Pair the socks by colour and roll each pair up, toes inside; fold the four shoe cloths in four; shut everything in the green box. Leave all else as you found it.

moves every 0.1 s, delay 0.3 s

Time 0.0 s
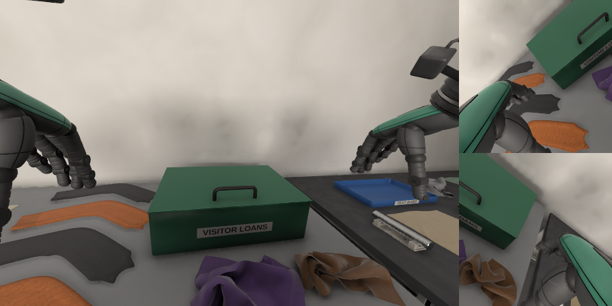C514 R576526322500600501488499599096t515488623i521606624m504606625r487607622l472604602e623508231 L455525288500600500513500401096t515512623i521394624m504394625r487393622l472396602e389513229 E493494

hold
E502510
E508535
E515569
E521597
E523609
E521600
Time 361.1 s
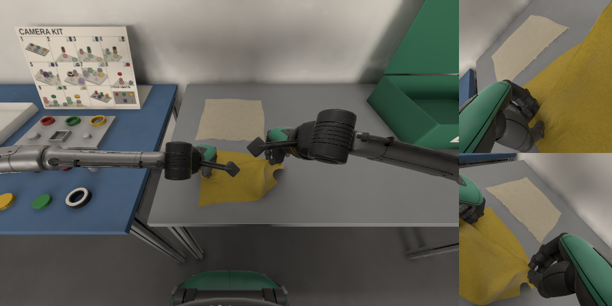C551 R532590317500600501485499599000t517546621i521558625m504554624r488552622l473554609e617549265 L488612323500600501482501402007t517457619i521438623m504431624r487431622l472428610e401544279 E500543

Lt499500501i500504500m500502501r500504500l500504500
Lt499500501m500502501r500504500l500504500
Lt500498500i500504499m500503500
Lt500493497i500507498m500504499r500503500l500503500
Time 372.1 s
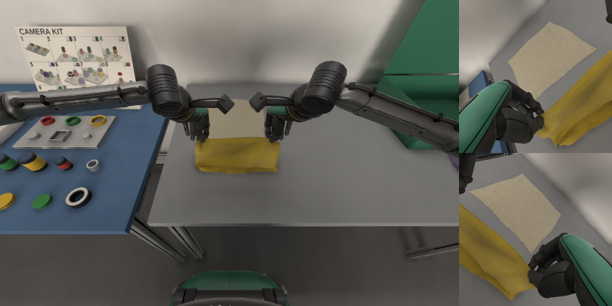C551 R534586333500600490484510598000t517546621i521559625m504554624r488552622l473554609e612548272 L483588334500600490486490401000t518453622i523441626m504448624r487451622l473448610e401531281 E500543

hold
hold
R499500499
hold
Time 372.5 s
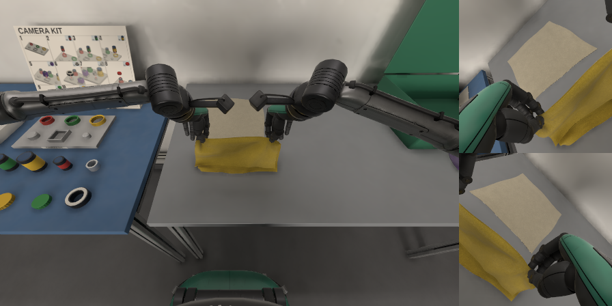C551 R533586333500599490484510598000t517546621i521559625m504554624r488552622l473554609e612548272 L483588334500599490486490401000t518453622i523441626m504448624r487451622l473448610e401531280 E500543

hold
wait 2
R501495498501500500500 L500494496501500500500
R501491496502500500500 L500489492502500500500
R500492493502500500500 L500490488
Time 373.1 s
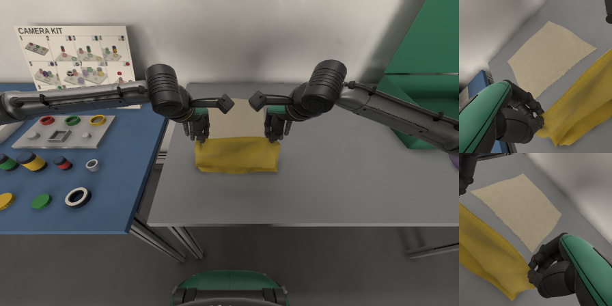C551 R533586333500599490484510598000t517546621i521559625m504554624r488552622l473554609e612548272 L483588334500599490486490401000t518453622i523441626m504448624r487451622l473448610e401531280 E500543

R500496491 L500494487
R500498494 L500497492
hold
hold
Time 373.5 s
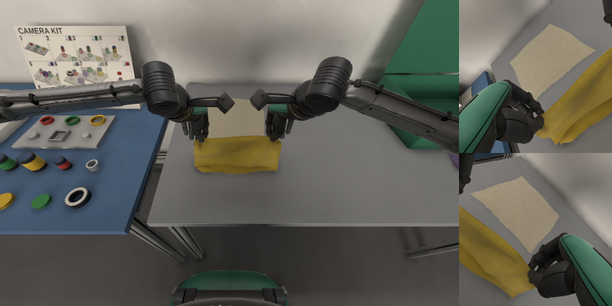C551 R533583331500600492484508598000t517546621i521559625m504554624r488552622l473554609e613547271 L483585331500600492486492401000t518453622i523441626m504448624r487451622l473448610e400530279 E500543

hold
hold
L500499499
hold
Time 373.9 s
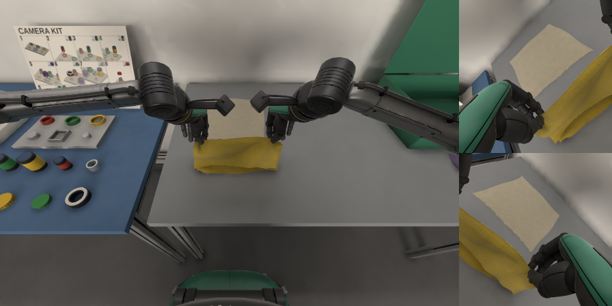C551 R533583330500600492484508598000t517546621i521559625m504554624r488552622l473554609e613547271 L483584329500600492486492401000t518453622i523441626m504448624r487451622l473448610e399530279 E500543

hold
hold
hold
hold
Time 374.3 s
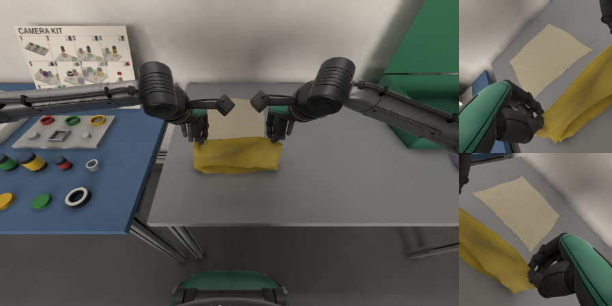C551 R533583330500600492484508598000t517546621i521559625m504554624r488552622l473554609e613547271 L483584329500600492486492401000t518453622i523441626m504448624r487451622l473448610e399530279 E500543

hold
R500505510497500500500 L500504508497500500500
R500510520493500500500 L499509517494500500500
R500515526492500500500e487501513 L499514523492500500500
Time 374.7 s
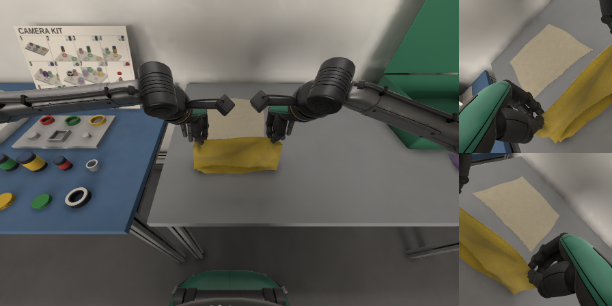C551 R533583330500600492484508598000t517546621i521559625m504554624r488552622l473554609e613547271 L483584329500600492486492401000t518453622i523441626m504448624r487451622l473448610e399530279 E500543

R501517526492500500500 L499516525492500500500
R501519524492500500500 L499518523492500500500
R501522522492500500500 L499521521492500500500
R500524520492500500500 L499522520492500500500
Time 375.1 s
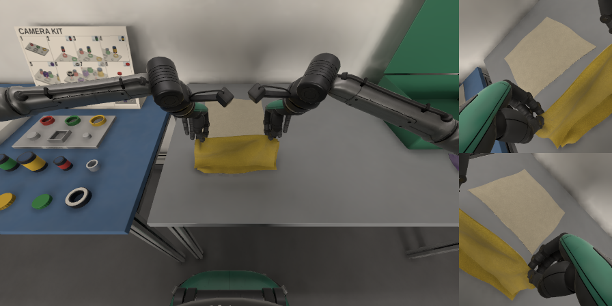C551 R533588338501598482484517597000t517546621i521559625m504554624r488552622l473554609e609548275 L483588336500598482486482403000t518453622i523441626m504448624r487451622l473448610e402532281 E500543

R500525518492500500500 L499524518492500500500
R500525514493501500500 L499524515493500500500e516507509
R501525511494501500500 L500524512494500500500
R501524508496500500500 L500522509496500500500
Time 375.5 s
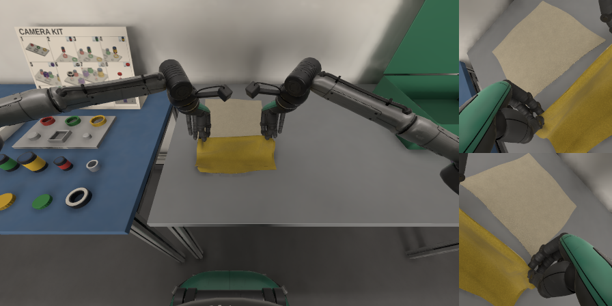C551 R533599348501595468483532593000t517546621i521559625m504554624r488552622l473554609e600551282 L483599346500595468486468406000t518453622i523441626m504448624r487451622l473448610e411537287 E500543

R500520506498500500500 L500520505498500500500
R500512503499500500500 L499512502
hold
hold
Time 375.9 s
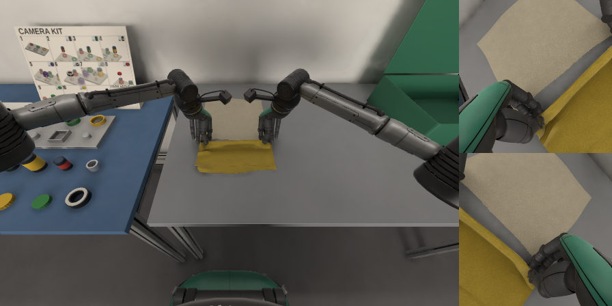C551 R533609351500592461484538591000t517546621i521559625m504554624r488552622l473554609e595554284 L483609349500592461485461409000t518453622i523441626m504448624r487451622l473448610e416540289 E500543

hold
hold
R501499505499500500500 L500498504498499500500
R500498511498500500500 L500497507497499500500
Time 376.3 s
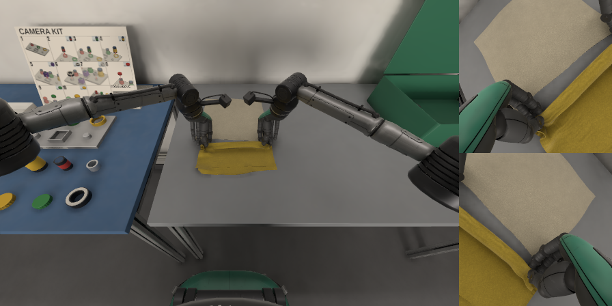C551 R533610352500592461484539591000t517546621i522559625m504554624r488552622l473554609e594555284 L483610350500592461485462409000t518453622i523441626m504448624r487451622l473448610e416541290 E500543

R500499514497500500500 L500498509497500500500
R500499513497500500500 L500500508497500500500
R500499507498500500500 L500500505
hold
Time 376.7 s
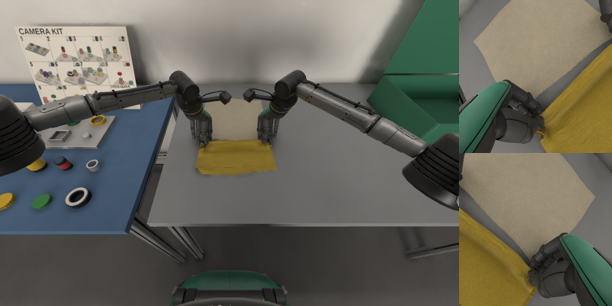C551 R533610355500591459484541590000t517546621i522559625m504554624r488552622l473554609e592554285 L483609351501591459486459410000t518453622i523441626m504449624r487451622l473448610e418541290 E500543

hold
hold
hold
R500500501
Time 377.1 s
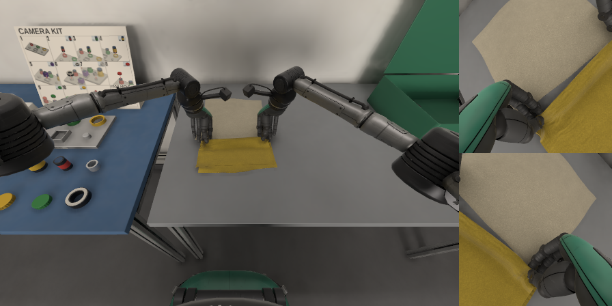C551 R533609357500590456484543589000t517546621i522559625m504554624r488552622l473554609e588554287 L483609353501590457486457411000t518453622i523441626m504449624r487451622l473448610e421541291 E500543

R500499501501500500500t500505498i499492497m501499499r500501500l499501500 L500499501501500500500t499487494i497515494m500501499r500498500l500498500
R500497501502500500500t499494501i499498499m501504500r500506500l499506500 L500498501502500500500t498503500i498505498m500494501r500492500l499492500
R500497500503500500500t498488503i500501500m500505501r500507500l500505500 L499497500503500500500t497509502i498502499l500496499
R500497500503500500500t498482503i500506500m500511501r500508499l500508500 L499496500503500500500t497517503i499496499m500488502r500487500l500493500
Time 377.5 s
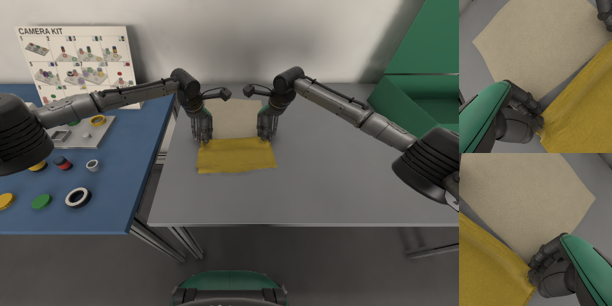C551 R533609357500590457484543589000t517546621i522559625m504554624r488552622l473554609e588554287 L483609353501590457486457411000t518453622i523441626m504449624r487451622l473448610e421541291 E500543

R500496500504500500500t499489502i500504501m500505501r500505500 L500496500504501500500t497513503i499498500m500494502r500496500
R500495501505500500500t500490500i500507500m500507500r500508500l500507500 L501495501504501500500t499511501i500493500m500493501r500493500l500492500
R500494501505500500500t500498500i500502500m500501500r500504500 L501494501505500500500t500502500i500498500m500499500r500498500l500495500
R500491501506500500500t500494500i500507500m500507500r500508500l500508500e509495497 L500491502507500500500t501505500i500494500m500494500r500493500l500492500
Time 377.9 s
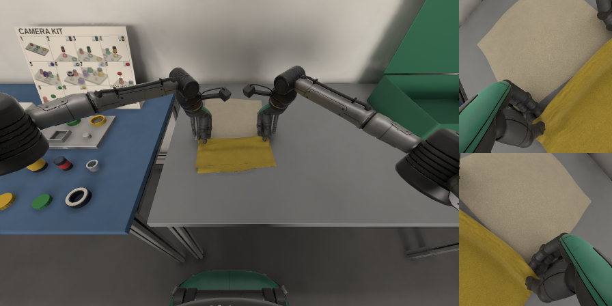C551 R533608358501592462484538591017t515531624i521563625m504563625r488561621l472563609e590554287 L483608354501592462486462409013t515467624i521439625m504438625r487439622l473440609e419540291 E500543

R500489502509500500500t500498500i500502500m500502500r500503500l500504500 L500489501509500500500t501500500i500499500m500499500r500498500l500497500
R500484503511500500500t500493500i500507500m500507500r500507500l500508500 L501484502511500500500t500506500i500494500m500494500r500494500l500493500
R500480503512500500500t500498500i500502500m500502500r500502500l500502500 L500480504512500500500t500501500i500499500m500499500r500499500l500499500e490489496
R500474505513500500500t500493500i500507500m500507500r500507500l500506500 L500475509513500500500t500507500i500494500m500494500r500494500l500494500e492487497
